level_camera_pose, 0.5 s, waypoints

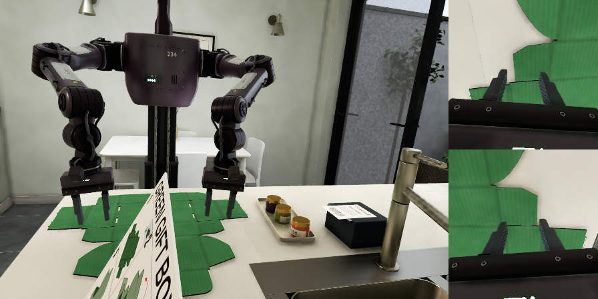R -306 347 658, 9 100 3, -95 9 -30, 50. L 6 347 729, -9 100 -1, -99 -9 -13, 50. Base. Camera 388, 1 22 97, 100 -7 0
R424587414509600503405509470050 L502587432491600499401491487050 B500500500

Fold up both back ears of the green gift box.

R423594413508600503406509466050 L500594434491600499402491482050 B499501499
